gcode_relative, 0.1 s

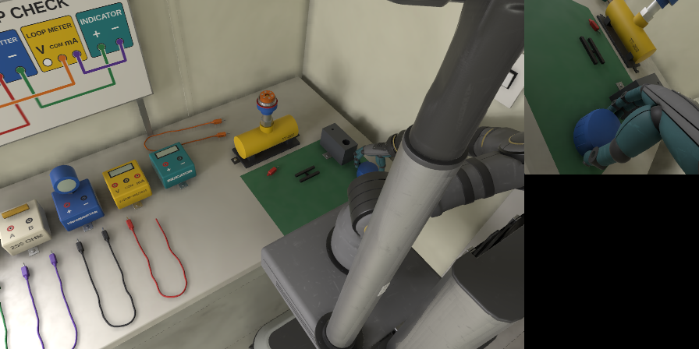R 284 -251 31, 0 0 -100, 93 37 0, 57, tips 13 2 105, 17 71 106, 4 73 106. Base. Camera -177 400 882, 54 -34 -77, -52 -85 0

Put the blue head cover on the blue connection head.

G91 G1 X0.0 Y0.0 Z0.0 A0.0 B0.0 C0.0 S39.1
M100 (thumb) 0.0 4.4 0.0
M100 (index) 0.2 -2.9 0.0
M100 (middle) 0.0 -1.4 0.0
